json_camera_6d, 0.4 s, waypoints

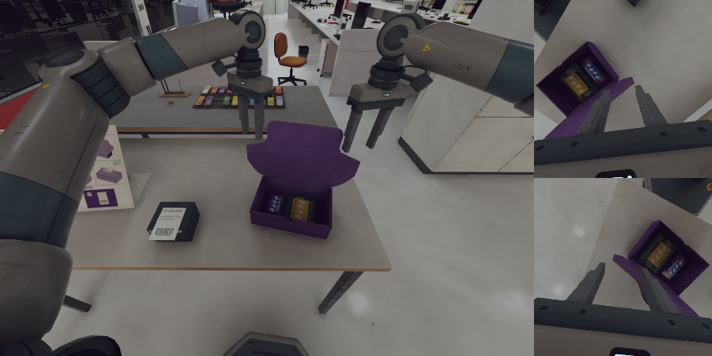R 265 -94 568, -1 74 68, -97 17 -20, 70. L -47 -146 622, 0 74 68, -75 -45 48, 49. Base. Head 7 44. Camera 1381, 0 -71 -70
{"right": {"position": [0.265, -0.094, 0.568], "rotation": [0.257, 0.654, -0.711, -0.966, 0.167, -0.196], "gripper": 0.070}, "left": {"position": [-0.047, -0.146, 0.622], "rotation": [-0.657, 0.508, -0.557, -0.754, -0.446, 0.483], "gripper": 0.049}, "base": [0.000, 0.000, 0.000], "head": [0.123, 0.774]}

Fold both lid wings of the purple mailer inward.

{"right": {"position": [0.267, -0.064, 0.603], "rotation": [0.408, 0.631, -0.660, -0.913, 0.277, -0.299], "gripper": 0.070}, "left": {"position": [-0.045, -0.117, 0.657], "rotation": [-0.787, 0.423, -0.450, -0.618, -0.538, 0.573], "gripper": 0.070}, "base": [0.000, 0.000, 0.000], "head": [0.126, 0.775]}
